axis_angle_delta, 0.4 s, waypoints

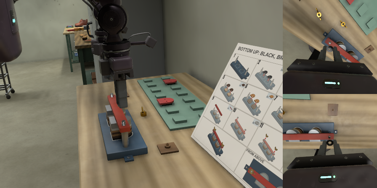R 377 -210 153, 0 0 -100, 0 -100 0, 23. L 398 42 162, 0 0 -100, 50 -87 0, 22. Base. Camera 236 -892 398, 26 91 -31, 95 -30 -7

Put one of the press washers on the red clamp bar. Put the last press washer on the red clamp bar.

right position: 0.1 0.2 0.0; rotation: 0.40 0.61 0.69 0.1; gripper: 0.0
left position: -0.1 -0.2 -0.8; rotation: -0.72 0.06 -0.69 0.6; gripper: 0.0
base: 0.0 0.0 0.0
